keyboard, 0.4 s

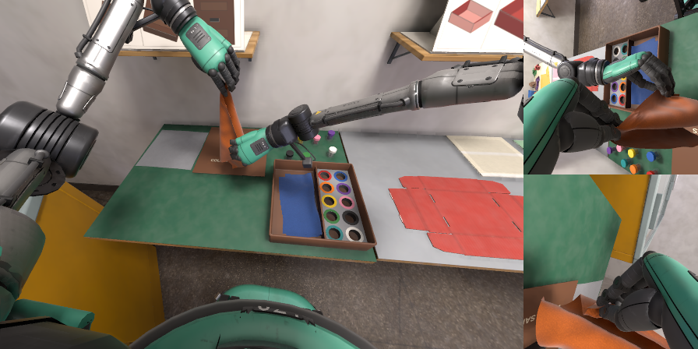R -70 382 389, -48 60 64, -73 13 -67, 0, tips 14 41 125, 23 49 125, 3 49 126, -13 47 121, -28 49 109. L -96 210 447, 24 90 37, -64 -14 75, 0, tips 13 -44 125, 23 -51 126, 4 -49 127, -13 -47 122, -28 -49 109. Base. Head 8 46. Camera 561, -1 78 62, 100 1 0

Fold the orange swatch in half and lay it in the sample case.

R> d5 r3 s9 k1 e9 j5 L> d9 f6 w8 k2 q4
